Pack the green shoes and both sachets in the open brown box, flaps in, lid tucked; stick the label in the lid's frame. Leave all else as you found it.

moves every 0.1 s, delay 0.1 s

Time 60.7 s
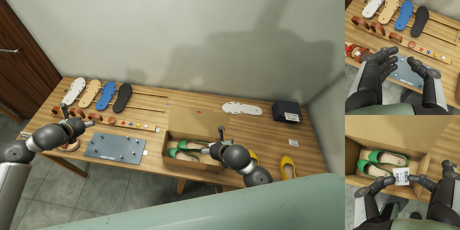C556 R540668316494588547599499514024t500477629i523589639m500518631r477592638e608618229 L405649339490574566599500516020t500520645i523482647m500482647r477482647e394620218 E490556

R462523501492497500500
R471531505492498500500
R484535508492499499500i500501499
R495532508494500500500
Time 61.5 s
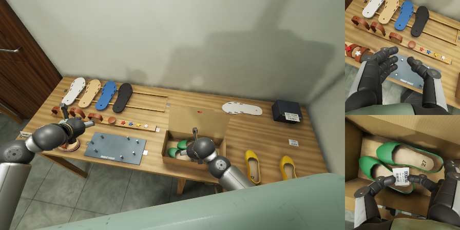C556 R525690321495595532598500518023t500477630i523590638m500518631r477591638e584630231 L405649339490574566599500516020t500520645i523482647m500482647r477482647e394620217 E490556

hold
hold
hold
R501500500
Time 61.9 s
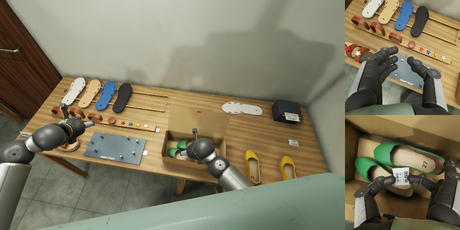C556 R525691321494595532598500517023t500477630i523590638m500518631r477591638e584630231 L405649339490574566599500516020t500520645i523482647m500482647r477482647e394620218 E490556

hold
Rt500502498i500502499m500497498r500503498
R500498499t500497499i500506496m500504499r500504497
R500492499t500492500i500509494m500511500r500510492
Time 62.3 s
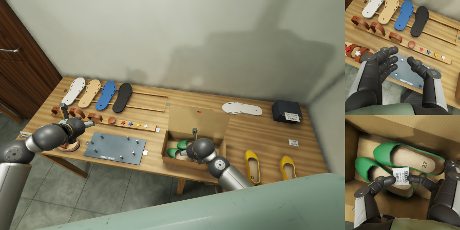C556 R525691321494595532598500517024t500477629i523591638m500518631r477592638e584630231 L405649339490574566599500516020t500520645i523482647m500482647r477482647e394620217 E490556

R501483499t500490501i500509493m500514500r500507494
R501473498502500500500i500508494m500511500
R500462495505500499500r500504497
R505461493507501499500r500503498
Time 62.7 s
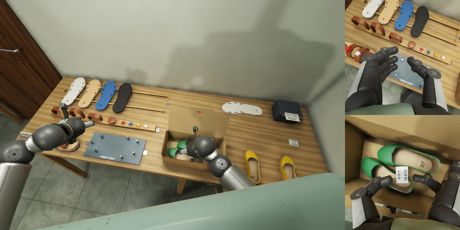C556 R525682321495594534598499517044t500468630i523602630m500530631r477596635e590628234 L405649339490574566599500516020t500520645i523482647m500482647r477482647e394620218 E490556

R514469493509503499500t500499500
R519475494510504499500t500500499r500504496
R531482496508506499500r500504496
R545489498506509501500e545457514
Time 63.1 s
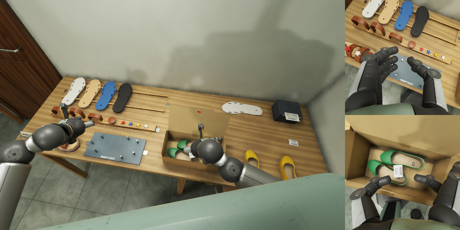C556 R531669318498589546599495513047t500467629i523603629m500532631r477600632e616612255 L405649339490574566599500516020t500520645i523482647m500482647r477482647e393620218 E490556

R550494498506510502500
R552495498506510501500
R552494499505510501500
R552494502505511501500
